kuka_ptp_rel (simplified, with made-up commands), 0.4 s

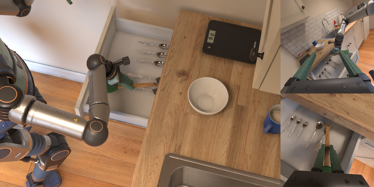R joints 78 51 -92 116 -134 83 91, 492 -243 118, 49 -20 -85, -36 -93 1, 16. L joints 42 7 4 108 85 -98 129, 449 57 384, 14 -97 -21, -93 -5 -37, 80. Torso joints 328. Camera 82 -1012 1740, 23 39 -89, 86 -50 0

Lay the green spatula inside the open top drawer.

R: PTP_REL {A1 -6.15, A2 -7.59, A3 -4.71, A4 -11.31, A5 -13.16, A6 2.11, A7 15.56}
R: GRIP(0.4)
L: PTP_REL {A1 -0.10, A2 0.00, A3 0.02, A4 -0.01, A5 0.00, A6 0.01, A7 -0.11}
